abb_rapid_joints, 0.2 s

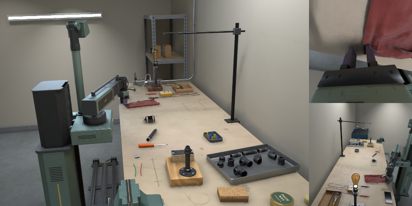R joints -73 126 110 0 -90 43, 231 610 16, 0 0 -100, 51 -86 0, 28. Torso joints 629. Base. Camera 237 -1675 705, 10 95 -30, 99 -12 -3
MoveAbsJ [-73.5,126.2,110.0,0.0,-89.9,42.9], vmax, fine, tool0;
g_MoveTo 27.8;
Set_torso [628.6];
Set_base [0.0,0.0,0.0];

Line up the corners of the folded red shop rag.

Set_torso [641.3];
Set_base [0.0,0.1,0.0];
